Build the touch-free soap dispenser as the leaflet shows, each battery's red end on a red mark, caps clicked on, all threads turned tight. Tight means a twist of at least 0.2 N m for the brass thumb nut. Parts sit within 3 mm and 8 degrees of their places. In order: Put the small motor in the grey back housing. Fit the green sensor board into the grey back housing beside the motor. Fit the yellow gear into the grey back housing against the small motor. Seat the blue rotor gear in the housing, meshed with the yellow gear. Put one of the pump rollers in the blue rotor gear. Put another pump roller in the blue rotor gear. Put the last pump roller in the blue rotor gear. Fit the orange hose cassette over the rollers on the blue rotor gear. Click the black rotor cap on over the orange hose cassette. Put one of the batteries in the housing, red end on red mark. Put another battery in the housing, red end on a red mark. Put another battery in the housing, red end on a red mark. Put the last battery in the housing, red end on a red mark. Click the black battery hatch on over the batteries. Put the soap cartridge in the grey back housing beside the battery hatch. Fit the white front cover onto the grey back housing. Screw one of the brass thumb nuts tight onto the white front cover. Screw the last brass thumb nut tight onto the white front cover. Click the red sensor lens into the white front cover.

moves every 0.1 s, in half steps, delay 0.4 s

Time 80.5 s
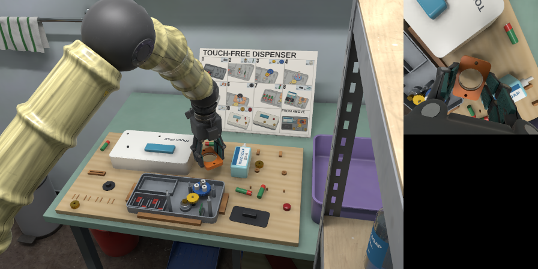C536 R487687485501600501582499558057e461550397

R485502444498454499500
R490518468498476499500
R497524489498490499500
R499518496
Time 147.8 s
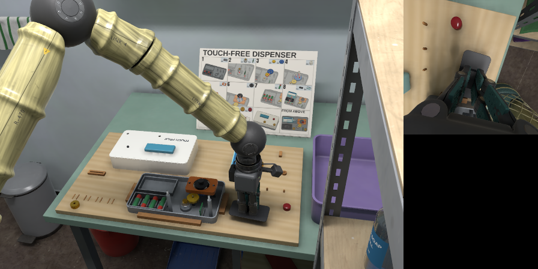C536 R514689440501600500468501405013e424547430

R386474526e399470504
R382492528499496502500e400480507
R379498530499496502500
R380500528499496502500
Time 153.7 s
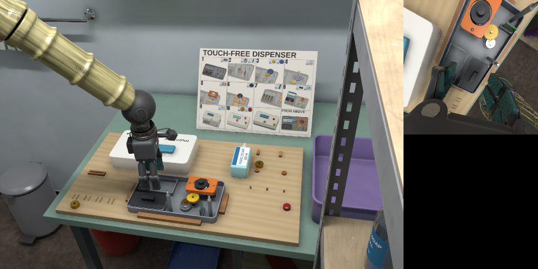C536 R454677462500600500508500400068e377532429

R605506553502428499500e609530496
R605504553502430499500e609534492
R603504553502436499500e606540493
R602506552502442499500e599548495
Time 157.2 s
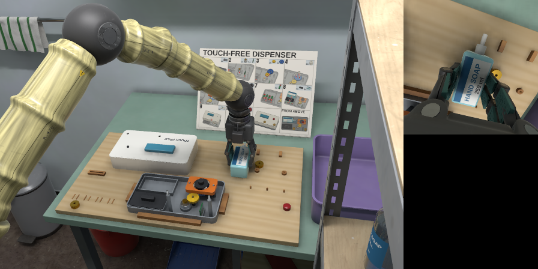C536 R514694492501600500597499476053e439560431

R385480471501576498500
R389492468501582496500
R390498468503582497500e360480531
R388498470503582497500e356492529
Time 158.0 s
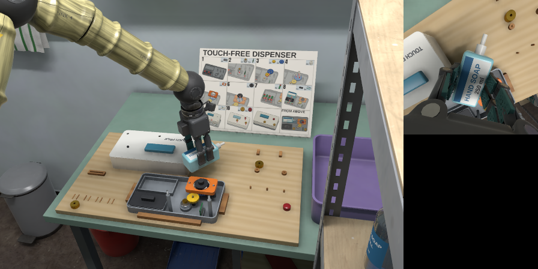C536 R476680482507600503537500407053e390541437

R442522483498530499500e435524515
R467526493498516499500e465524515
R486522498500506500500e491514510
R497516497
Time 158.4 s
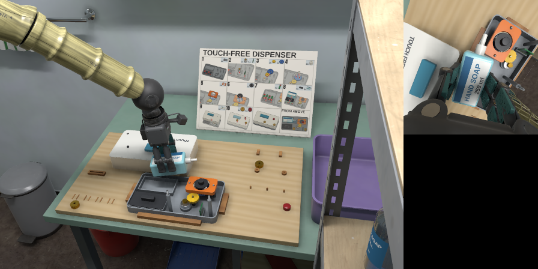C536 R453681476511599499488501401053e363543440

R499506498
R498502499
R499500502500500500500
hold
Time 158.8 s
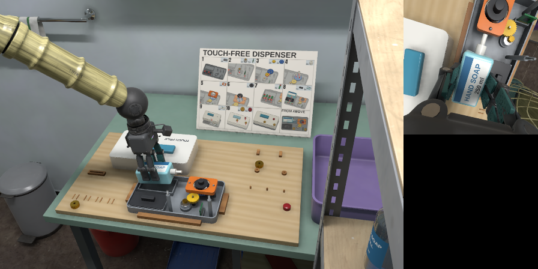C536 R447687474511599498476500403053e359547442

hold
R499498498
hold
hold
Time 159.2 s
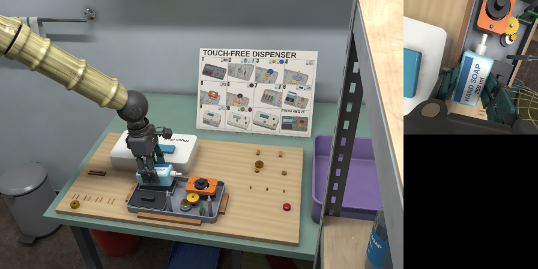C536 R447688474511599498476500403053e359547442

hold
R498506499
R496516499498500499500
R499516498
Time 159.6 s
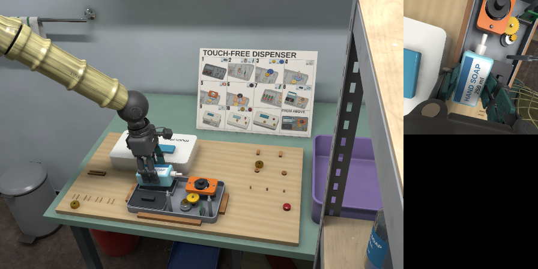C536 R447688474511599498476500403053e359547442

R498512499
R496510499
R494510500
R494510500
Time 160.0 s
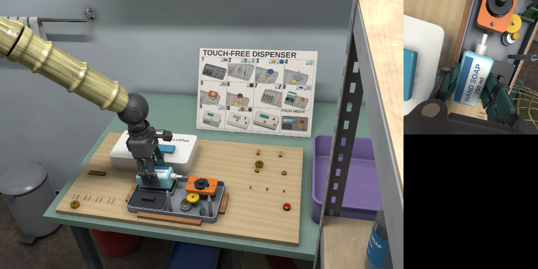C536 R446690474510599497476499403053e360548444

R494514500
R496516499501500502500
R498518499504500507500
R501518498505500510500
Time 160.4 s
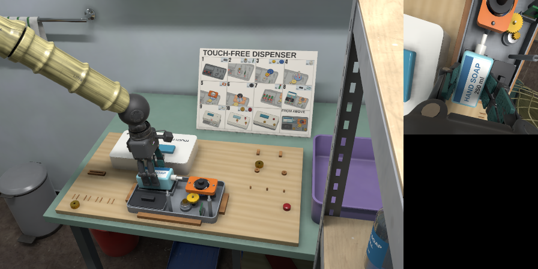C536 R446691474510599497477499403053e360549444

R501518498505500512500
R501518498505500512500
R501520498504500509500
hold
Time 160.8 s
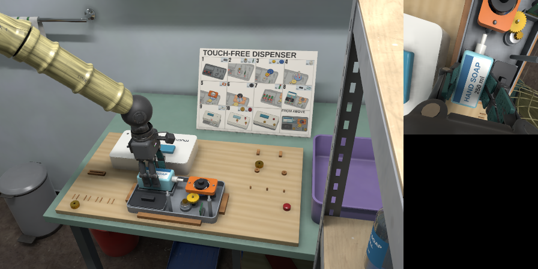C536 R447692474507600498477499403053e365548444

hold
R500506500
R502492501
R502480501
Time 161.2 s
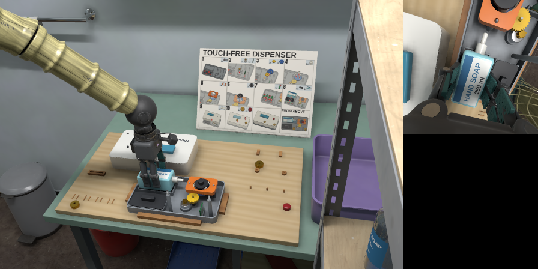C536 R447692474502600498477498403053e369547443

R500472500
R498478499
hold
hold
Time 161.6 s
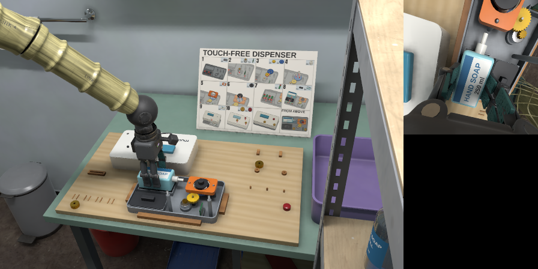C536 R447691474501600499477499403053e370545441

hold
hold
hold
R500504500503500497500
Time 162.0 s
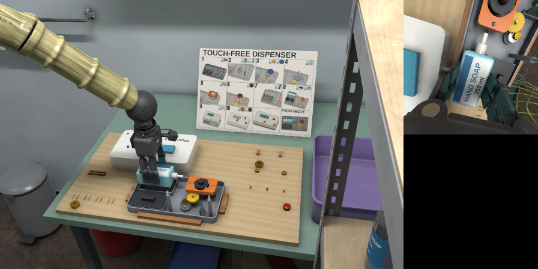C536 R447688474501600499477499403053e369544441

R500510500506502495500
R499510498
R497510497501500498500
R498512499e500508506
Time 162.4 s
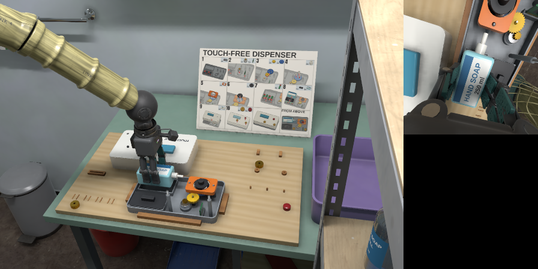C536 R447689474502600500477501403053e370544440

R500512500e502508507
R500508500e505506506
R498506499e503504503
Re502502501
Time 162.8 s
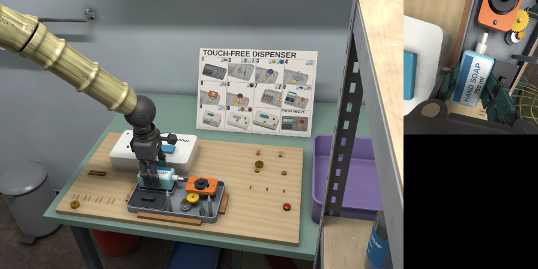C536 R447692474504600502476502403053e370544441

hold
hold
R500502500
R498508499
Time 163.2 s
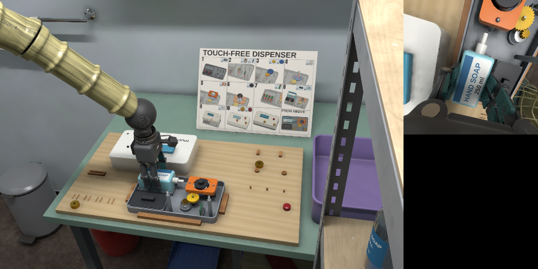C536 R447694474504600502476502403053e371545442

R498508499
R500506500
hold
hold
R498502499501500498510
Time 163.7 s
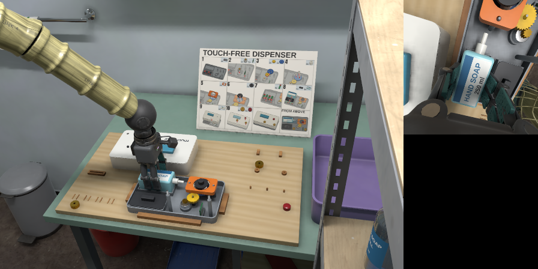C536 R447695474503600502476502403053e372546442

R498502499501500498508
hold
hold
hold
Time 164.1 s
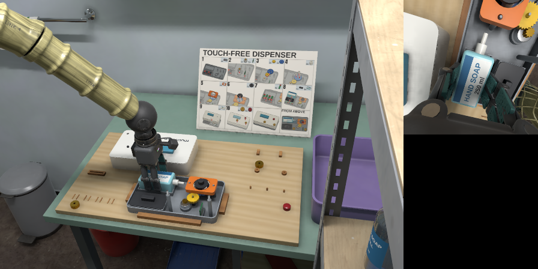C536 R447695474503600502476503403053e373546442

hold
R500484500
R500466500
R498452499e471484485
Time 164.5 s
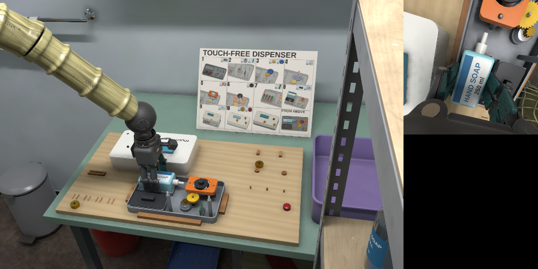C536 R447696474504600502476503403061e373546442

R498444506500500500495
R493444538499500502500
R490450570497500503489
R488462592
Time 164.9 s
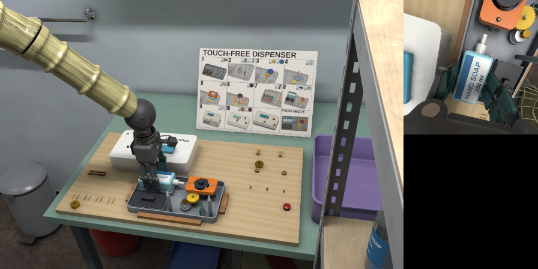C536 R447691474504600502476503403061e369543440

R485472602497498503500e478536527
R486482594e488536528
R489492580499500502500e497532526
R492506556e504526522
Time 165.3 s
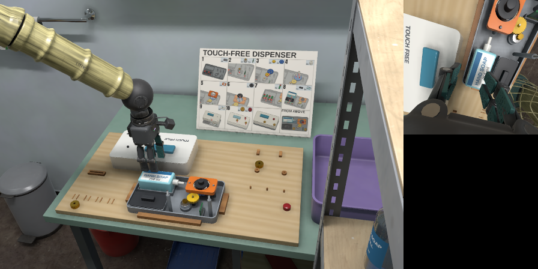C536 R445679485503600501476502403050e362545441

R495520532e508520517
R499524512e509514511
R501518502e507508506
R500508500e504504501
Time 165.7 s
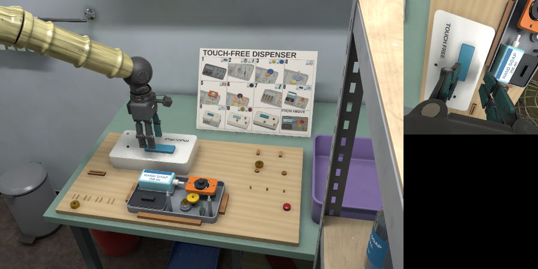C536 R443676504501600499477499403050e360552447

R498502499e502500501
hold
hold
hold
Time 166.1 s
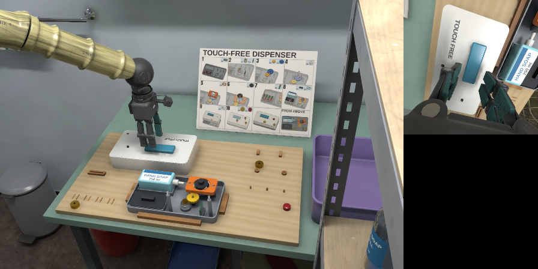C536 R442680507501600500477500403050e361555448

R500500500
hold
hold
R500512500
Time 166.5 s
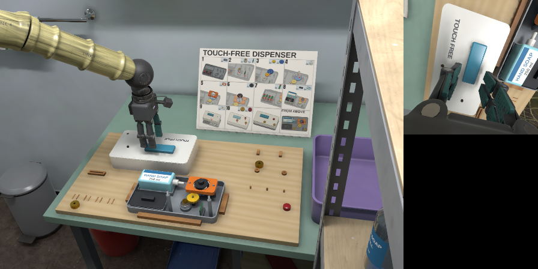C536 R442681507501600500477500403050e361555448

R500524500
R500528500
R500526500
R500520500
R500512500
R498506499
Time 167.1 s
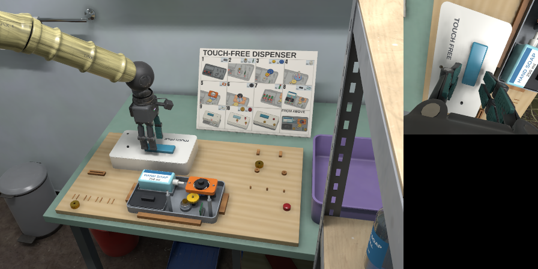C536 R443684507501600500477500403050e363556450

R499504498
hold
hold
R500498500500500500472
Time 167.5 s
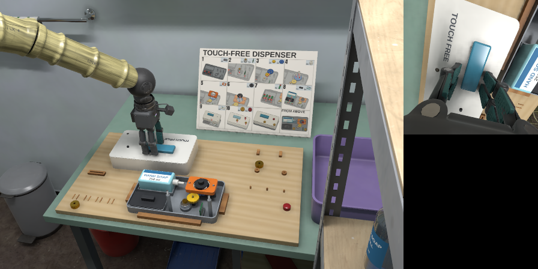C536 R443688507501600500477500403050e363558451

hold
hold
hold
hold
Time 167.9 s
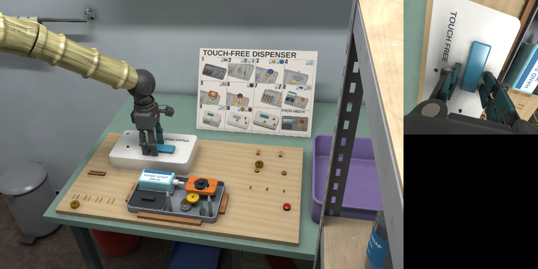C536 R442689507501600500477500403050e364558451

hold
R500482500500494500500
R501460498500484500500e494478484
R504440487502458501500e509454467
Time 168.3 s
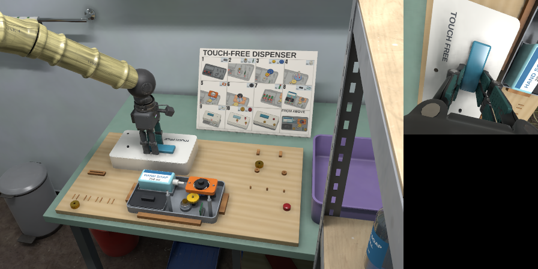C536 R443688507501600500477500403034e364558451

R509430476502430501500
R515436469500418500500
R516450465500414500500
R514460465500414500500
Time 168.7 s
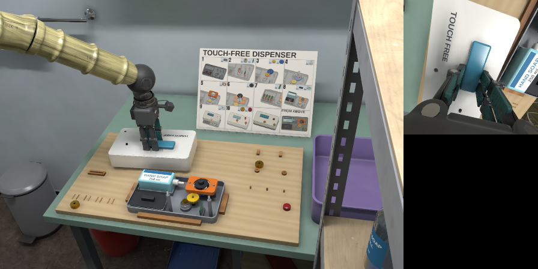C536 R443681506501600500494500400034e364553447

R516460465500414500500e558446444
R517464463500414500500e560450442
R516468465502414501500e566452438
R515470463500414500500
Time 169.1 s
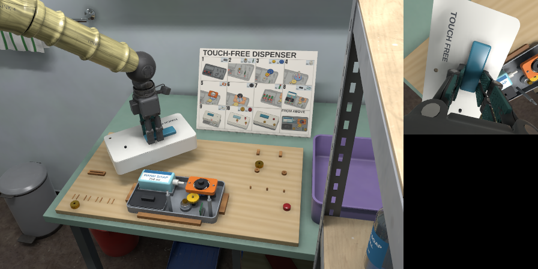C536 R447670499501600500557500418034e376537434

R515470463500414500500
R517470463500416500500
R517472461499416502500
R517472463499414502500
